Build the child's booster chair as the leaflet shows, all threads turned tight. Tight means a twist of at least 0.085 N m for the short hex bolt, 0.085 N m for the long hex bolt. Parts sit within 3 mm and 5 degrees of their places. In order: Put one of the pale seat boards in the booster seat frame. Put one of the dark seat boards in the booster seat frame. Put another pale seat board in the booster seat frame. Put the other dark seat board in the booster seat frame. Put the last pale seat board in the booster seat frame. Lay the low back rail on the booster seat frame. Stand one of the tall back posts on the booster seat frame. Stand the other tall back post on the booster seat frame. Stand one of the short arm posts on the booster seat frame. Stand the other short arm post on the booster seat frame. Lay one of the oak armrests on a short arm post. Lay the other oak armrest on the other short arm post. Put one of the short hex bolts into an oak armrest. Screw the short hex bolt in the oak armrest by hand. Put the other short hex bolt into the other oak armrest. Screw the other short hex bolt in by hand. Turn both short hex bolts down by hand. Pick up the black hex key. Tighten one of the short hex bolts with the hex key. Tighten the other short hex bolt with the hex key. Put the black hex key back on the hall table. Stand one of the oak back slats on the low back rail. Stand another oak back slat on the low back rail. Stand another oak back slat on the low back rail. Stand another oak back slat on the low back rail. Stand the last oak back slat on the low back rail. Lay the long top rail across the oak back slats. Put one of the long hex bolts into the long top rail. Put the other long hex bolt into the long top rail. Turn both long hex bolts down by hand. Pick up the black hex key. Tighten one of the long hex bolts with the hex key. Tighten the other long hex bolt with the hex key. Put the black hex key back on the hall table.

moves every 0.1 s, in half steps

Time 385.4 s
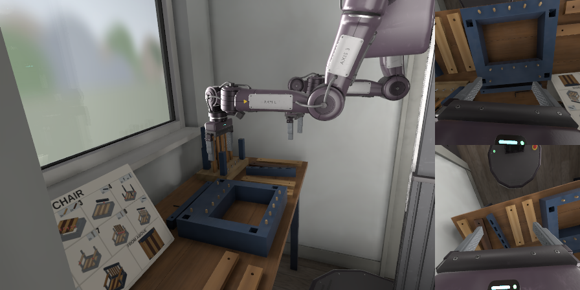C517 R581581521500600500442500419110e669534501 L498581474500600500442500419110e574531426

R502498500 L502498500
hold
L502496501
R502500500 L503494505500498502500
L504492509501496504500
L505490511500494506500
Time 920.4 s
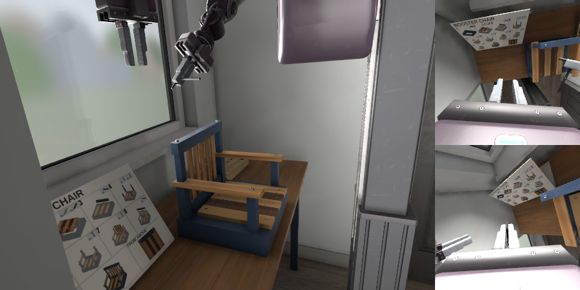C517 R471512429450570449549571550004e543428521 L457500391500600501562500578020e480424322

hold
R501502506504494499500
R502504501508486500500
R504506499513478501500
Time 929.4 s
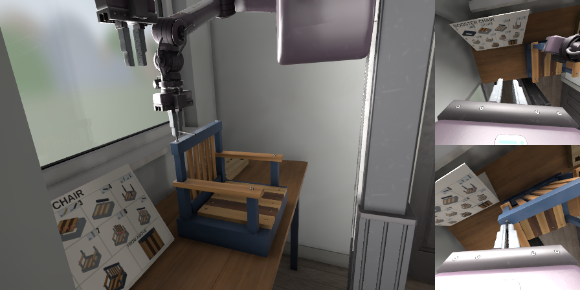C517 R466551439500600500573500568005e510450490 L456500392500600500562500578020e480424322

hold
hold
R502500501500516500500
R502500500500532500500
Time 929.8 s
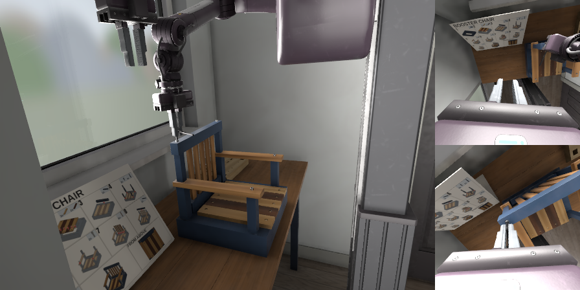C517 R466551439500600500579500561005e510451490 L456500392500600500562500578020e480424322

R502500500500538500500
R502500500500538500500
R502500501500538500500
R502500501500536500500
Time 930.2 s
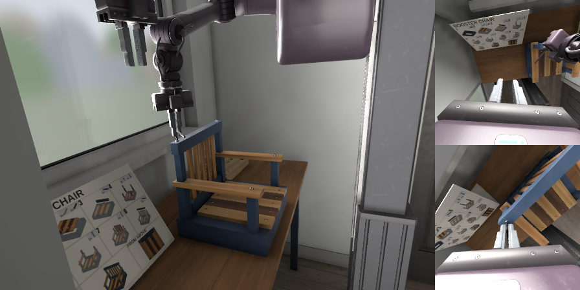C517 R465551439500600500593500536005e510453491 L456500392500600500562500578020e480424322

R502500501500536500500
R502500501500536500500
R502500501500522500500
hold
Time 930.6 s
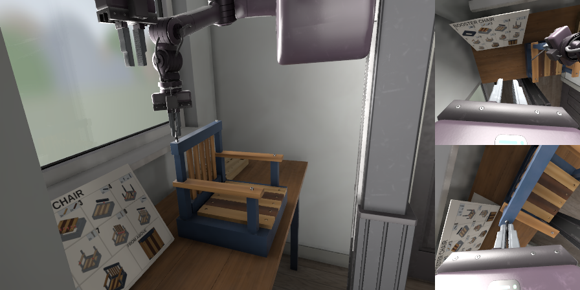C517 R465551439500600500599500513005e510456491 L456500392500600500562500578020e480424322

hold
R502498501500516500500e496494493
R502498501500532500500e498486490
R500500502500538500500
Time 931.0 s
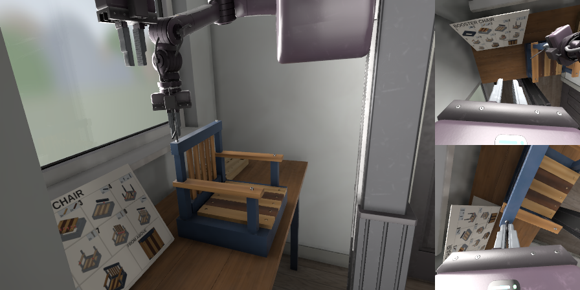C517 R465551439500600500600500501005e510454491 L456500392500600500562500578020e480424322

R502498501500538500500
R502498501500538500500
R500498502500536500500e496494493
R500498502500536500500e497484488
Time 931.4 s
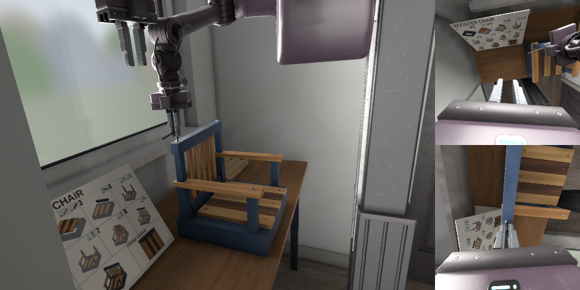C517 R464551439500600500597500475005e510455491 L456500392500600500562500578020e480424322

R502498501500534502500
R504498501500522502500
hold
hold
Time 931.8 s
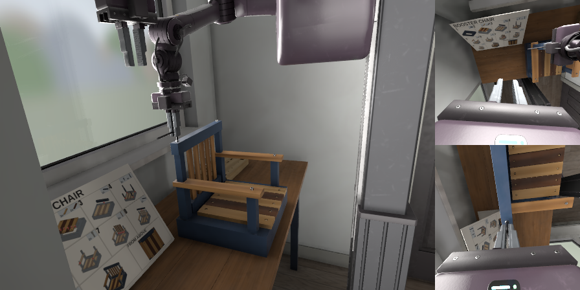C517 R464551439499600500590500456005e510454491 L456500392500600500562500578020e480424322

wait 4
R504498501
hold
hold
R504498501500516500500
R502498501500532500500
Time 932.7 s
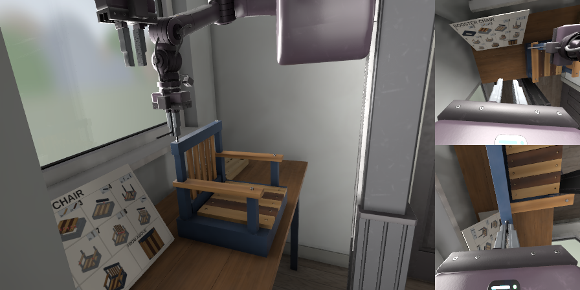C517 R464551439499600500586501449005e510455491 L456500392500600500562500578020e480424322

R503498503500538498500e496494491
R503498503500538498500
R503498503500538500500e499498496
R503498503500538500500
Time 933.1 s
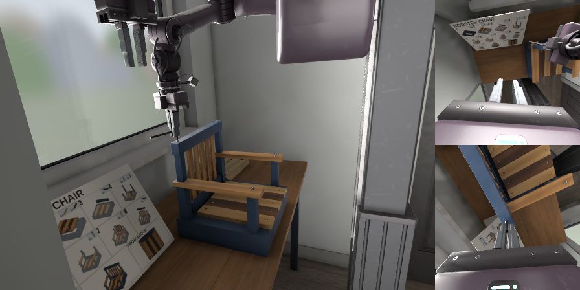C517 R464551439500600500568500426005e510454491 L456500392500600500562500578020e480424322

R503498503500536500500
R503498503500534500500e498492492
R503498503500522500500
hold
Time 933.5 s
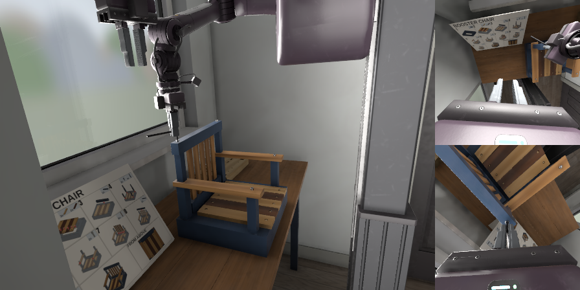C517 R464551440500600500551500414005e510453490 L456500392500600500562500578020e480425322

R504498501
hold
R504498501502502500500
R502498501502516500500
R503498503500530500500
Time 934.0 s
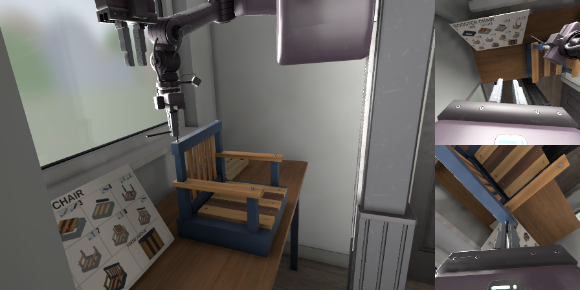C517 R464551440500600500549500413005e510454490 L456500392500600500562500578020e480424322

R503498503500536500500
R503498503500538500500e498506500
R503498503500538500500e499490496
R503498503500538500500
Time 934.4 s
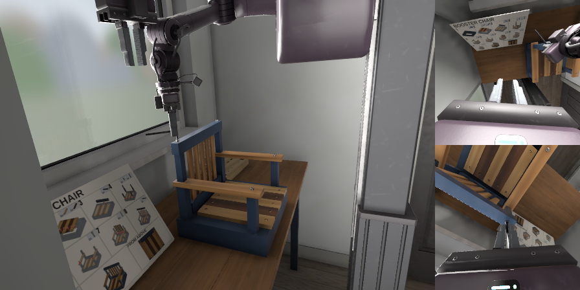C517 R463551440500600500520500402005e510454490 L456500392500600500562500578020e480424322

R505498503500536500500
R505498503500534500500e498504500
R505498503500522500500
hold
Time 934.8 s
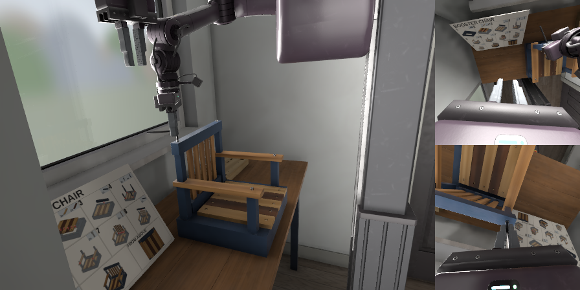C517 R463551440500600500496500400005e510455491 L456500392500600500562500578020e480424322

hold
hold
hold
R504498501500498500500
R504496501500492500500
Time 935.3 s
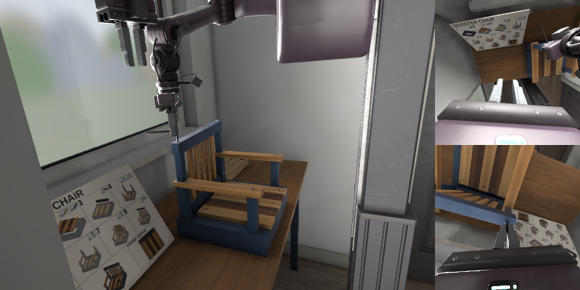C517 R463551440500600500496500400005e510455491 L456500392500600500562500578020e480424322

R504494501500488500500
R504492501500496500500
R504492501500506500500
R502490501500504500500
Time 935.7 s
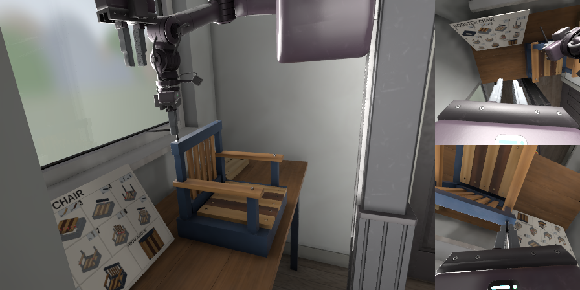C517 R464550440500600500499500400005e510454491 L456500392500600500562500578020e480424322

R502490501500496502500
R502488501
R502488501500500500500
R504490501
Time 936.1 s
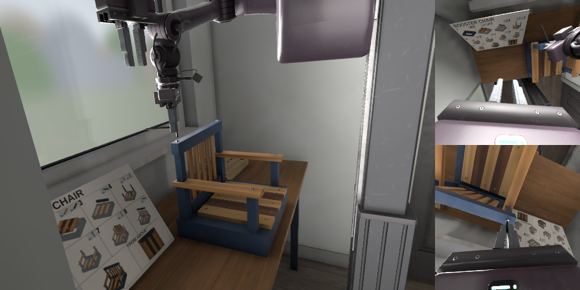C517 R463548441500600501501501400005e510453491 L456500392500600500562500578020e480424322

hold
hold
R502500501
hold
R504498501500492500500
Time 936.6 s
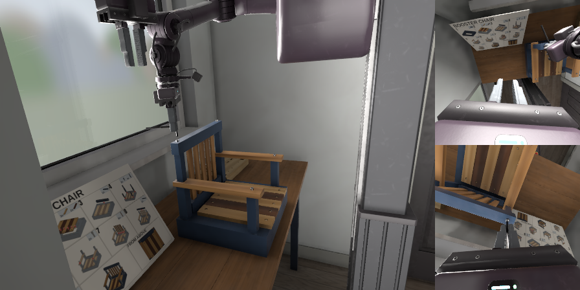C517 R464548440500600501501501400005e510453491 L456500392500600500562500578020e480424322

R504498501500482500500
R504498501500474500500
R504498501498468500500
R504498501498464500500
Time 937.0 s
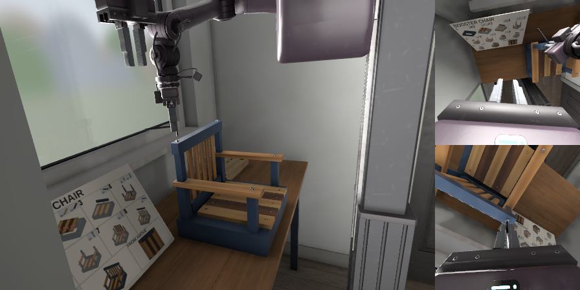C517 R464548440500600500519500402005e511451491 L456500392500600500562500578020e480424322

R503498503500462500500
R502498501500462502500e500484492
R504498501500462502500
R504498501500464500500
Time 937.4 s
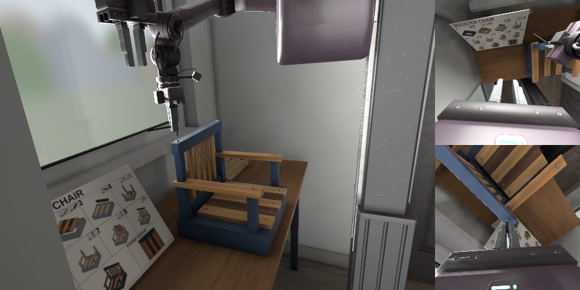C517 R464548441500600500547500412005e511448490 L456500392500600500562500578020e480425322

R504498501500464500500
R505498503500462500500
R504498501500462500500
R504498501500464500500
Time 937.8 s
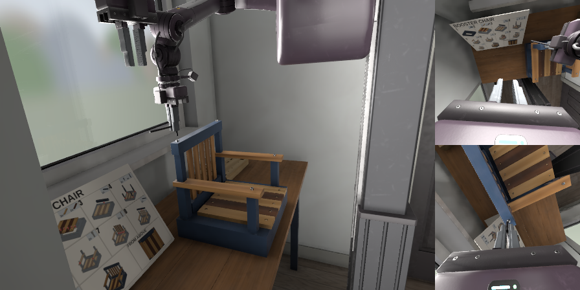C517 R464547441500600500573500431005e511446490 L456500392500600500562500578020e480424322

R504498501500464500500
R502498501500462500500e500484492
R502498501500462500500
R505498503500464500500
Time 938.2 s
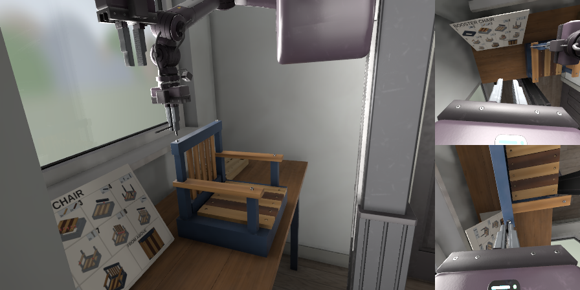C517 R464547441500600500589500455005e511443488 L456500392500600500562500578020e480424322

R504498501500464500500
R504498501500462502500
R504500501500462502500
R505498503500464500500
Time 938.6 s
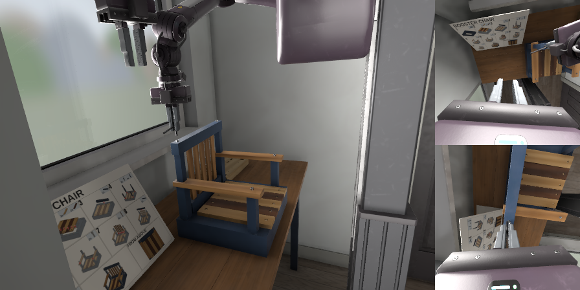C517 R464547441500600501598501479005e511441487 L456500392500600500562500578020e480424322

R502498501498464500500
R502498501498462500500e501484489
R505498503500464500500
R505498503500464500500
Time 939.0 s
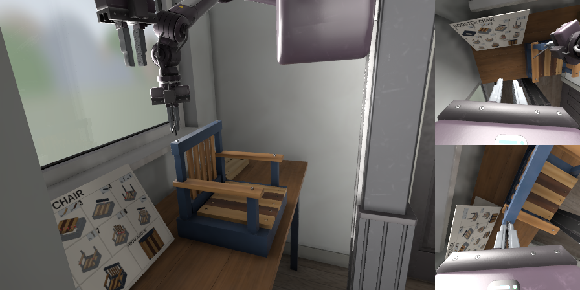C517 R464547441500600500599500511005e511438486 L456500392500600500562500578020e480424322

R504498501500462500500
R502498501500462500500
R504498501500464500500
R504498501500464500500
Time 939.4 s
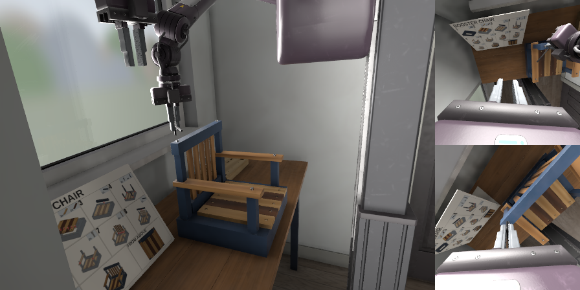C517 R464547441500600500592500539005e512436484 L456500392500600500562500578020e480424322

R504498501500462500500
R505498503500462500500
R504498501500464502500
R504498501499464502500e500500498
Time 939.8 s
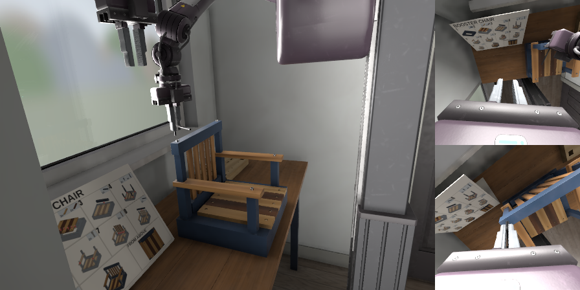C517 R465547441500600500577500564005e512434482 L456500392500600500562500578020e480424322

R503498503500464500500
R503498503500464500500
R502498501500462500500e499500494
R504498501500462500500e497510505
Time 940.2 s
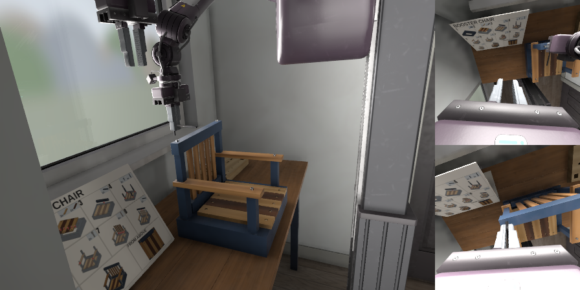C517 R464547441500600500558500581005e512433482 L456500392500600500562500578020e480424322

R504498501500464500500
R504498501500464500500
R504498501500462500500
R504498501498462500500e497510505
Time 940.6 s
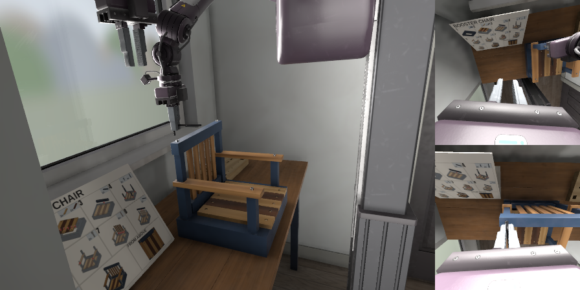C517 R465547441500600500529500596005e512432481 L456500392500600500562500578020e480424322

R504498501500464500500
R505500503500464500500
R502498501500462500500
R504498501500462500500e499508502
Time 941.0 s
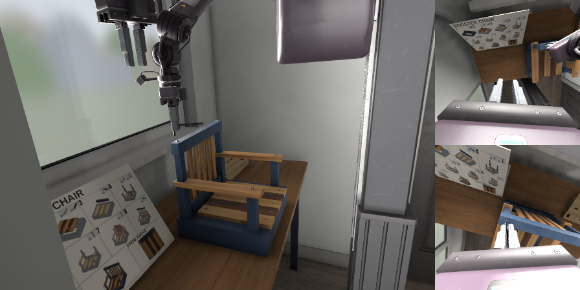C517 R465547441500600500500500600005e512432481 L456500392500600500562500578020e480424322

R504498501500462500500
R505498503500464500500
R504498501500464500500e499504502
R505498503500464500500e496514509
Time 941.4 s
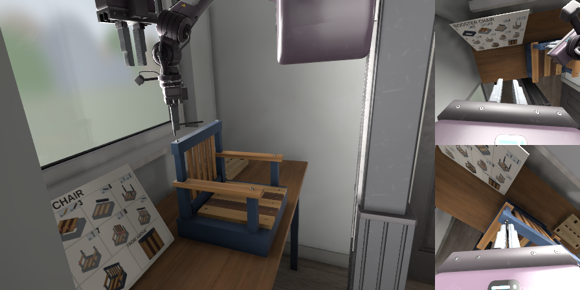C517 R465547441500600500472500596005e512433482 L456500392500600500562500578020e480424322

R503500503500462500500
R502500501500462500500
R504498501500464500500e499500496
R504496501498464500500e499506504
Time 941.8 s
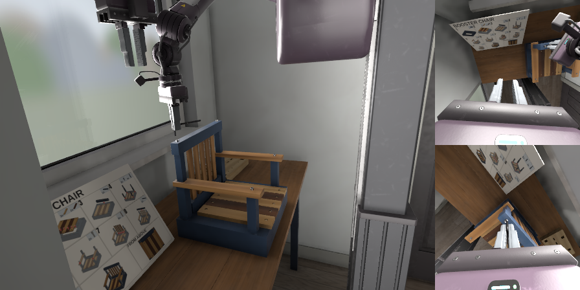C517 R465547442501600500446500584005e512433482 L456500392500600500562500578020e480424322

R504498501498462500500
R504498501500462500500
R505498503500464500500e497504497
R504498501500464500500e497510505
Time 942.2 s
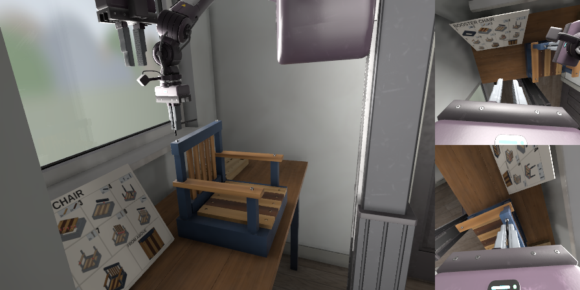C517 R465547442501600500424501565005e512432482 L456500392500600500562500578020e480424322

R503498503500466500500
R502500501500474500500
R504498501500482502500
R504498501500490502500
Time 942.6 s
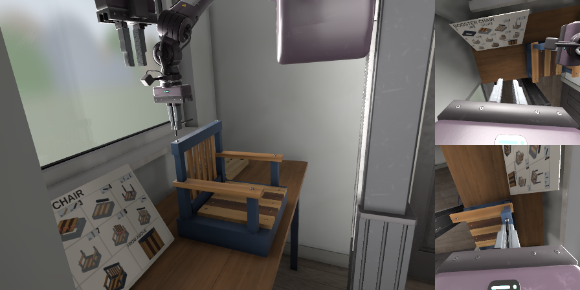C517 R465547442500600500414500551005e513432482 L456500392500600500562500578020e480424322

hold
hold
hold
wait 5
R504504501
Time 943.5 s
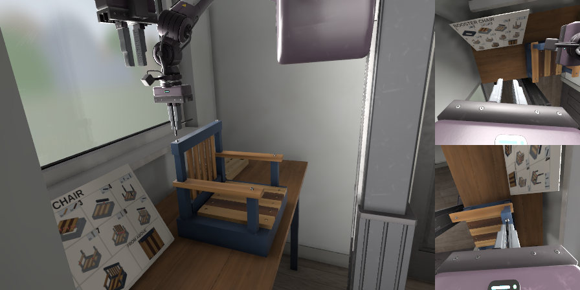C517 R465547442500600500413500550005e513432482 L456500392500600500562500578020e480424322

R505512503500498500500e492520502
R505514503502498500500e491526504
R505512503e493524504
R504510501
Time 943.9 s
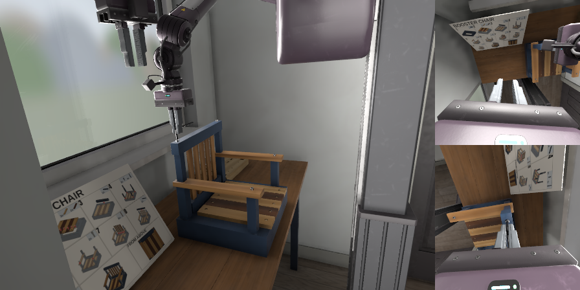C517 R466550442501600501413500549005e511436483 L456500392500600500562500578020e480424322

R504506501
R504504501
R504504501
hold
